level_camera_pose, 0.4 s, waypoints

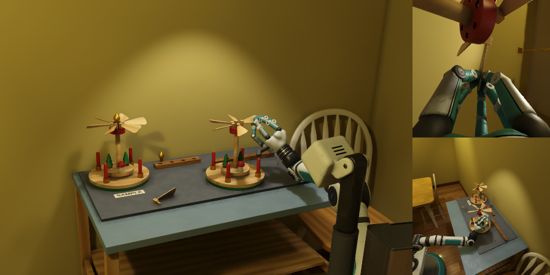R 210 534 1769, -60 -59 53, 76 -64 15, 8, tips 0 -16 145, 8 -3 147, -1 4 148, -9 14 143, -10 -5 146. Base. Camera 772, 1 33 95, 100 -2 0
R553634692440441553576436515008t500500500i500500500m500500500r500500500l500500500 B500500500

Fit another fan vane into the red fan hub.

R553634692440441553576436515011t500499500i502500500m502502498r499501501l499500500
